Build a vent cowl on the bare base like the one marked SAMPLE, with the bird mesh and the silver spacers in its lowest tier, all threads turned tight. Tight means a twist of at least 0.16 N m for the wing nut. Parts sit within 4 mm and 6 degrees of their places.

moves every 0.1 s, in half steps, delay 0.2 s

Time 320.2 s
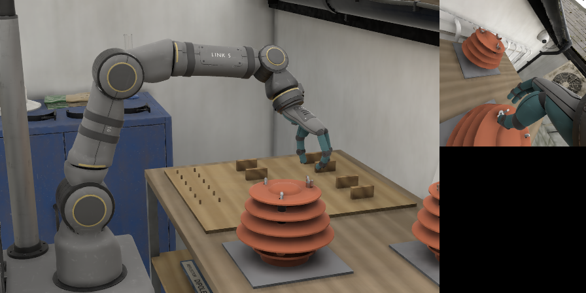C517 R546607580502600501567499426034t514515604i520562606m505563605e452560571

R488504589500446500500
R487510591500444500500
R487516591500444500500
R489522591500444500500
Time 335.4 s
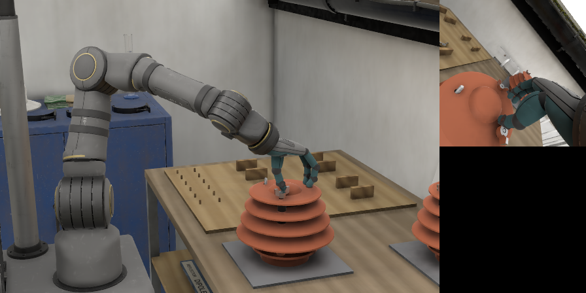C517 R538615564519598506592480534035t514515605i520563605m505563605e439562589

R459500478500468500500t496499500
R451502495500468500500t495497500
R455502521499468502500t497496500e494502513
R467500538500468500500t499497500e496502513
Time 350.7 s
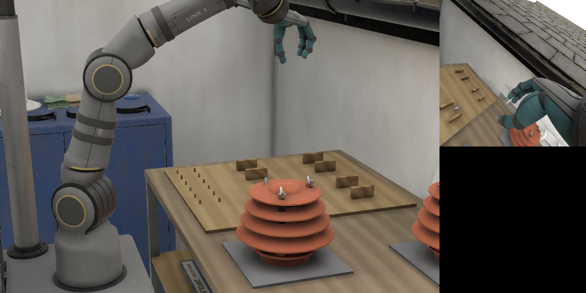C517 R540558600505597525584482551034t513516604i520562605m506563605e448559564

R546626656479448500500e595560569
R528624654478452497500e578560576
R511618647478456495500e561556579
R499606632480460496500e543554575
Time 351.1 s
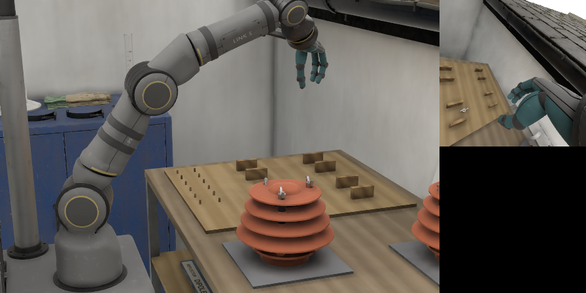C517 R550576621499599516565489575034t513516604i520562605m506563605e467567570

R490592615483466494500
R487576592485472495500
R488558570489478496500
R490538545492486498500
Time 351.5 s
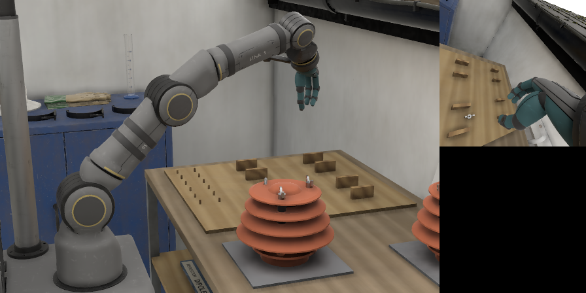C517 R550593642499600505548497588034t513516604i520562605m506563605e476575581

hold
hold
hold
hold
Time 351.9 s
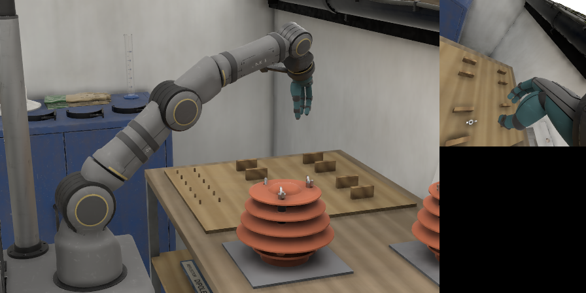C517 R549599649500600500541500591034t513516604i520562605m506563605e477579587

hold
hold
hold
R501498498
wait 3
R501512498
R501532498
R501564498
R501592498
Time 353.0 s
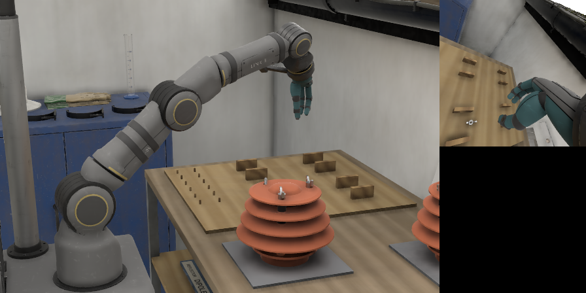C517 R549599649500600500540500591034t513516604i520562605m506563605e477579587

R498616499
R498630499
R499636497
R499634497
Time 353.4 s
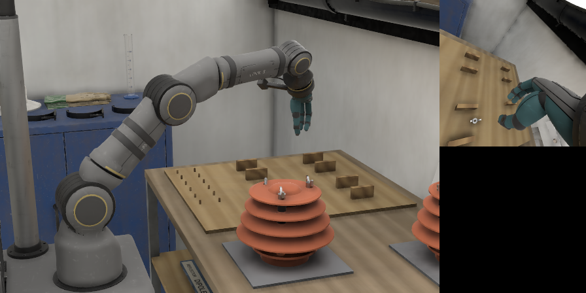C517 R549611649500600500540500591034t513516604i520562605m506563605e475575584

R499626497
R501612498
R501588498
R501560498
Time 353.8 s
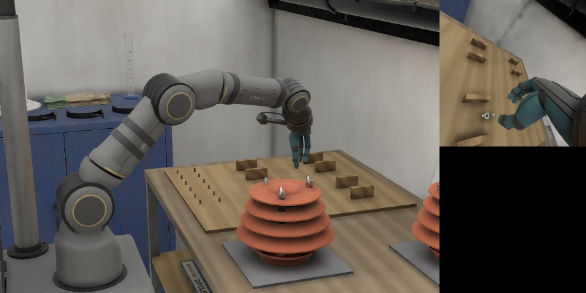C517 R548632649500600500540500591034t513516604i520562605m506563605e475575582

R499534497
hold
hold
hold
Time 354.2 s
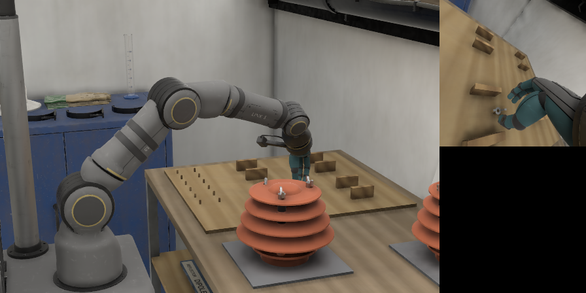C517 R548644649500600500540500591034t513516604i520562605m506563605e477577582

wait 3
R501516503
R501534504
R501548504
R499548502
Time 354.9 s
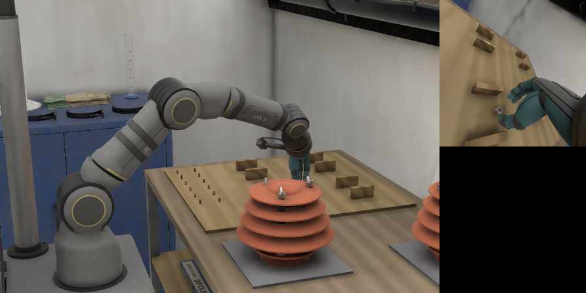C517 R548646649500600500541500591034t513516604i520562605m506563605e478578582

R500534500
R501518498
hold
hold
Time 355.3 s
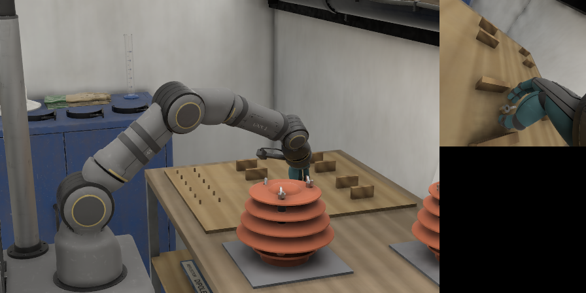C517 R548652650500600500540500591034t513516604i520562605m506563605e479580583

hold
Rt500502500i500499500m500497500
Rt500504500i500496500m500495500
hold
Rt500504500i500496500m500495500
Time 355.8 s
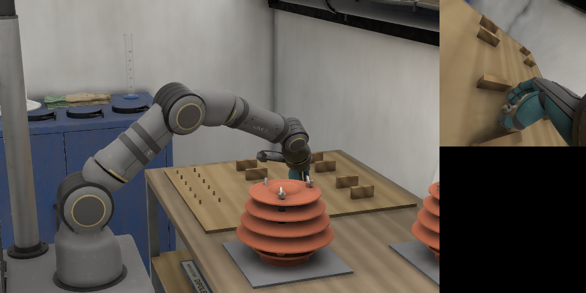C517 R548653650500600500540500591033t513516604i520562605m506562605e480580583

Rt500504500i500496500m500495500
Rm500495500
Rt499503500i500496500m500495500
Rt499503500i500496500m500495500
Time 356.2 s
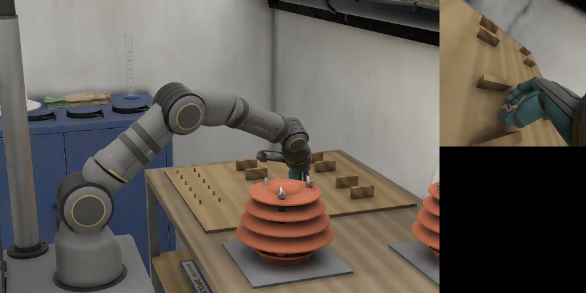C517 R548653650500600500540500591022t513521604i520557605m506556605e480580583

Rt500504500m500495500
Rt500504500i500496500m500495500
Rt500504500i500496500m500495500
Rt500499500i500496500m500499500
